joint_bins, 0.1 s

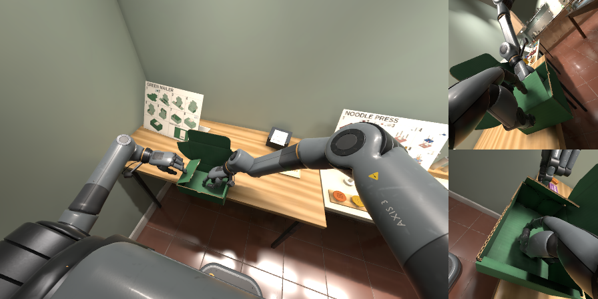R joints 95 10 -132 74 6 17 104, 446 165 816, -16 -8 -98, 12 99 -10, 0, tips 36 77 94, 30 111 120, 6 40 64, -13 38 60. L joints -11 40 18 104 105 -85 -81, 431 333 897, 22 -41 -88, -19 87 -46, 29, tips 17 -14 124, 26 -76 125, 6 -44 75, -13 -40 67. Torso joints 699. Head 18 47. Camera 124 25 1453, 65 21 -73, 31 -95 0

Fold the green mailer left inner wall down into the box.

128 128 128 128 128 128 128 0 128 128 128 128 128 128 128 128 128 128 128 128 128 127 127 128 127 129 127 83 128 128 128 129 127 128 128 128 128 128 128 128 128 128 128
